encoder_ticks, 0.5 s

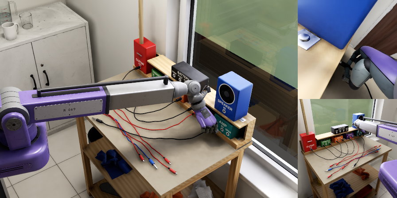R joints -5 83 262 -31 -70 87, 857 -13 880, 11 13 -99, 32 -94 -8, 0, tips 18 37 104, 19 58 103, 7 33 70, -8 29 64, -17 31 57. Torso joints 683. Base. Camera 227 -1182 2053, 22 76 -61, 96 -28 0
1994,2987,262,1690,1257,3041,0,18,37,104,19,58,103,7,33,70,-8,29,64,-17,31,57,683,0,0,2048

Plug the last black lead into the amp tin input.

1987,2989,284,1683,1248,3080,0,22,61,86,24,37,86,7,33,70,-9,29,64,-17,31,58,683,0,0,2048
